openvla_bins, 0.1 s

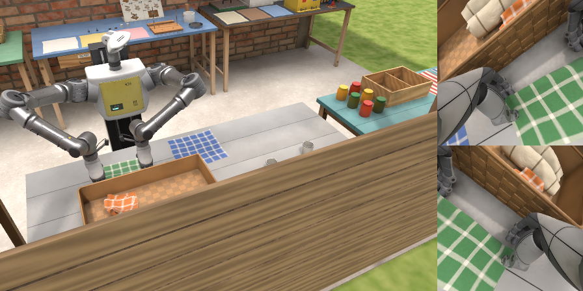R -572 166 1654, -18 47 86, 38 84 -38, 34, tips 14 26 134, 25 76 136, 6 76 135, -11 76 131. L -385 112 1723, -18 47 86, -38 -84 38, 34, tips 14 -25 134, 25 -76 136, 6 -76 135, -11 -76 131. Base. Camera 1188, 0 -78 -62

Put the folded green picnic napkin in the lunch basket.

128 127 128 128 128 128 85 128 128 128 128 128 128 128 128 128 128 128 128 128 127 128 128 128 128 84 128 128 128 128 128 128 128 128 128 128 128 128 128 128 128
